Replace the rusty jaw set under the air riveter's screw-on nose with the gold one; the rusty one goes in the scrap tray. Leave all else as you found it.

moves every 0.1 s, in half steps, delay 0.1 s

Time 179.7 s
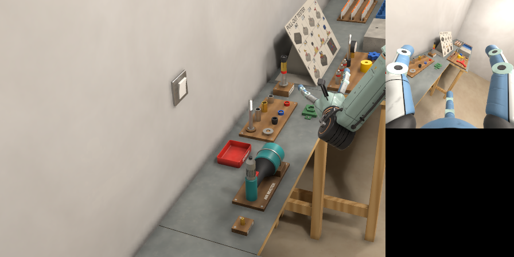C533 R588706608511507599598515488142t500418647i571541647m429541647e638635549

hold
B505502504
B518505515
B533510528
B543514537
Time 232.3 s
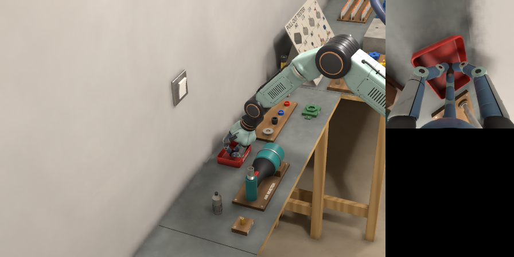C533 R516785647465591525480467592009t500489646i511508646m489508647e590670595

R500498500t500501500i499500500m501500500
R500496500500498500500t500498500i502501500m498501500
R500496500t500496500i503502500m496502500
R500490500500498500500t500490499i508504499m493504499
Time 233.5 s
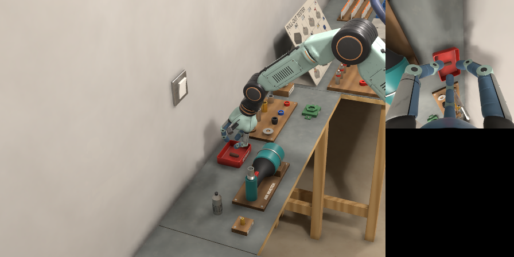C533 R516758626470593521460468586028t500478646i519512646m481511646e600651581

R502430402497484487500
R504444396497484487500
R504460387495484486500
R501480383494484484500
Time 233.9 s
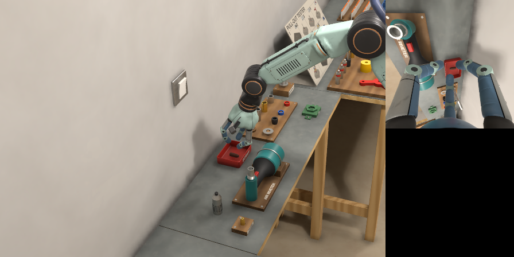C533 R518747607476596517449473582028t500478646i519512646m481511646e604644573

R500494378492484483500
R500506378492484483500
R502516385492484483500
R500536393492484483500
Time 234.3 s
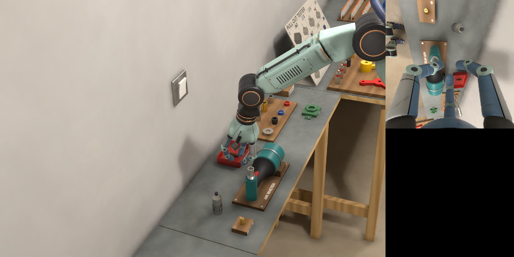C533 R519746578487599509435485575028t500478646i519512646m481511646e603643563

R499558405491484485500
R500580418491482487500
R500592428491482487500
R500588444492484490500
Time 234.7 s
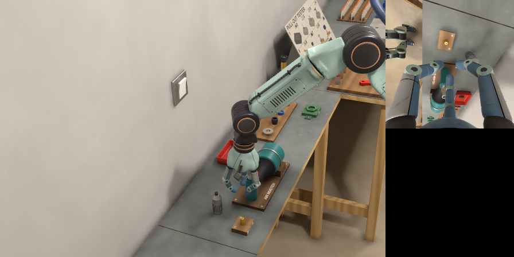C533 R519762559497600503425496566028t500478646i519512646m481511646e593650558

R500578461493486494500
R501556480497490497500
R502534492498494500500
R500514498
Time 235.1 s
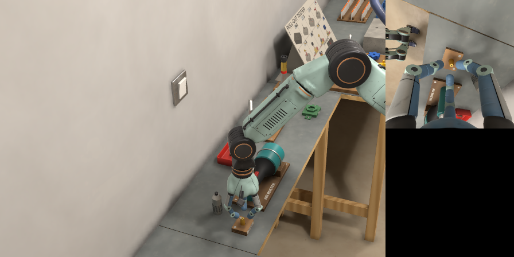C533 R519774553500600500420500560028t500478646i519512646m481511646e587656556

hold
R500500502
hold
hold
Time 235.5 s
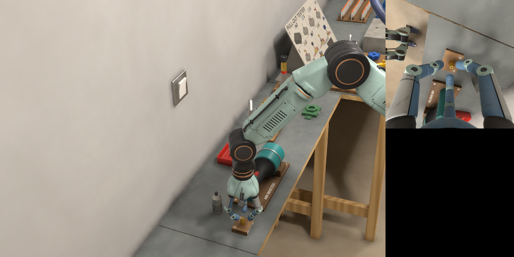C533 R520776553500600500420500560028t500478646i519512646m481511646e586656556

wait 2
R499508506
R497518512
R495530513
R495536511
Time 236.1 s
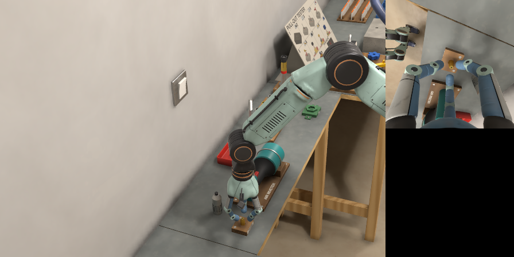C533 R519778555500600500420500560028t500478646i519512646m481511646e585658557

R499532506
R500520502
hold
hold
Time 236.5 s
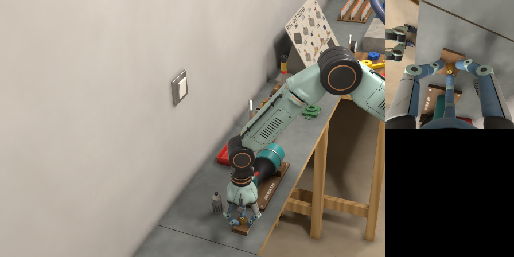C533 R519784556500600500420500560028t500478646i519512646m481511646e582661558

hold
Rt500505500i497497500m504497500
hold
Ri496498500
Rt500505500i496498500m504498500
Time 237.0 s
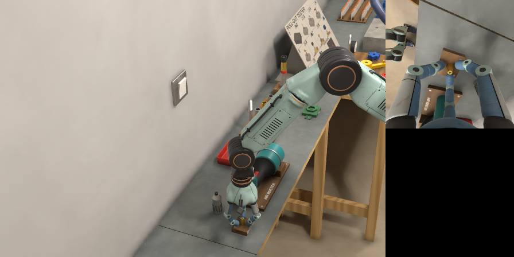C533 R519784556500600500420500560021t500482646i517509646m484509646e582661558

Ri496498500m504498500
Rt500504500i496498500m504498500
Rt500505500i496498500m504498500
Rt500501500i500499500m504498500
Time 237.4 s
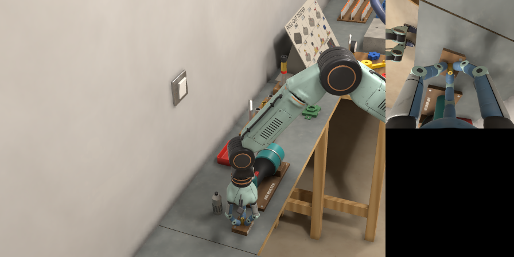C533 R519784556500600500420500560012t500486647i513508647m488507647e582661558

Ri499499499m501499499
Rt500504498i494496497m505497497
Rt500508496i490494495m508495495
Rt500507497i491495496m507496496
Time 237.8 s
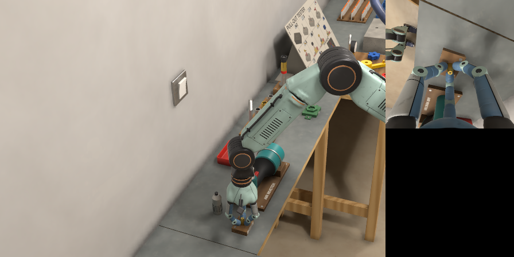C533 R519784556500600500420500560011t500487647i513507647m489506646e582661558

Ri492496496
R500496500500498500500
R500488500500496500500
R500472500500494500500
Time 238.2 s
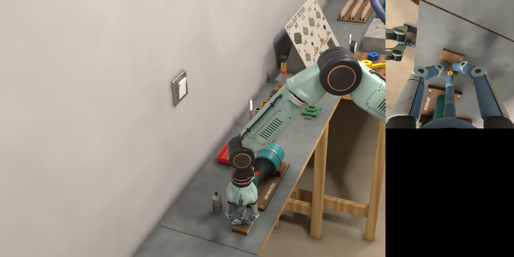C533 R519784556500600500420500560009t500488646i512507646m489506646e582661558

R501454502502494500500
R504430507501492502500
R507412514501490502500
R509398523501490504500
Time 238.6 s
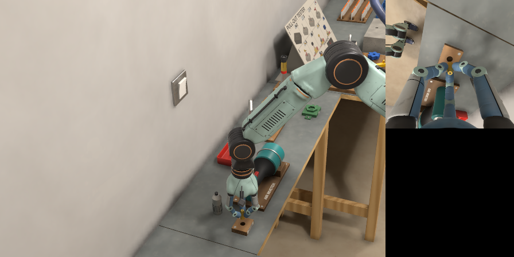C533 R519774557499600500417499555009t500488646i512507646m489506646e587656558

R512394528503492505500
R514400536503492505500
R517412548502490507500t500507497i492494496m508495496
R523438564504490509500t500508496i491494495m509495495
